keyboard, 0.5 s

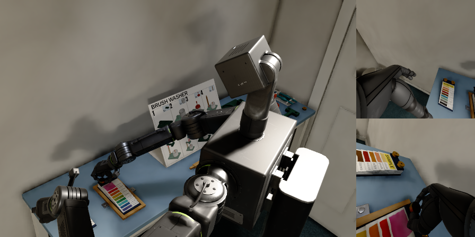R -225 1114 1079, -1 100 0, -97 -1 26, 9, tips 13 24 91, 16 54 92, 5 37 59, -8 35 52, -18 34 47. L -272 826 692, 14 81 57, 98 -18 2, 81, tips 12 11 103, 20 -89 104, 5 -90 106, -8 -34 55, -18 -33 50. Base. Camera 1157, 5 58 81, 100 -8 0

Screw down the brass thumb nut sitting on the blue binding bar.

R> z6 thumb -6 -11 3 index 2 12 3
